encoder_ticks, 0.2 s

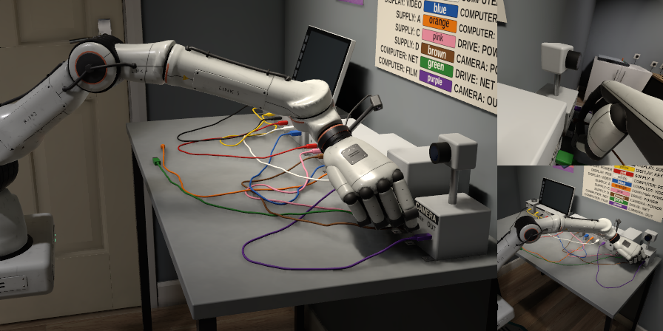R joints 23 44 61 -67 52 92, 810 -442 833, 42 -19 -89, -5 -98 18, 0, tips 23 53 154, 26 80 157, 9 64 88, -14 61 79, -32 59 72. Torso joints 290. Base. Camera 268 -1483 1327, 23 92 -31, 97 -24 -1
2307,2553,2745,1286,2644,3100,0,23,53,154,26,80,157,9,64,88,-14,61,79,-32,59,72,290,0,0,2048

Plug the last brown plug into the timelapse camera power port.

2305,2554,2742,1286,2645,3099,0,27,74,143,30,60,145,9,64,88,-15,61,79,-31,59,72,290,0,0,2048
